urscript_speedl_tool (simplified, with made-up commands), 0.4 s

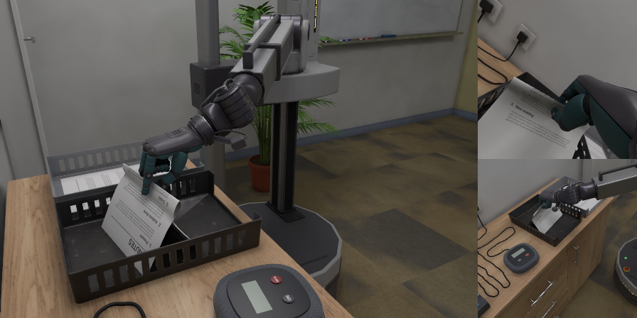R -169 344 671, -38 90 -18, -80 -43 -42, 0, tips 15 45 118, 16 59 122, 7 32 70, -8 28 64, -17 31 56. Camera 1216, 0 39 92, 100 1 0

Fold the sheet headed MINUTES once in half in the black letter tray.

speedl(in_tool([-0.001, 0.045, -0.053, -0.66, 0.00, 0.02]), a=5)
rq_move(255)
set_thumb([0.000, 0.000, 0.000])
set_index([0.000, 0.000, 0.000])
set_middle([0.000, 0.000, 0.000])
set_ring([0.000, 0.000, 0.000])
set_little([0.000, 0.000, 0.000])
